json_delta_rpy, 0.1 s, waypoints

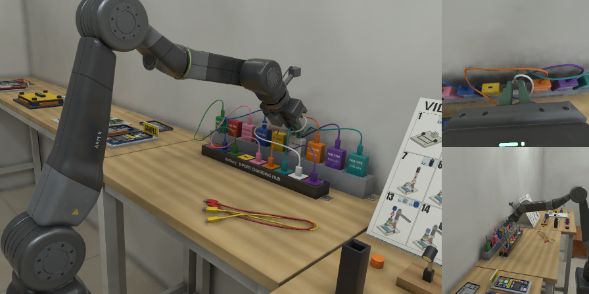R 726 -59 125, 71 0 -70, 0 -100 0, 11. Base. Camera -130 -672 385, 65 70 -29, 74 -67 4

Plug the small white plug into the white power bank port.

{"arm": {"position": {"x": -0.7, "y": 0.0, "z": -10.1}, "rotation": {"roll": 0.2, "pitch": 0.6, "yaw": 0.1}, "grip": 0.00}, "base": {"forward": 0.3, "left": 0.0, "turn_left": 0.0}}
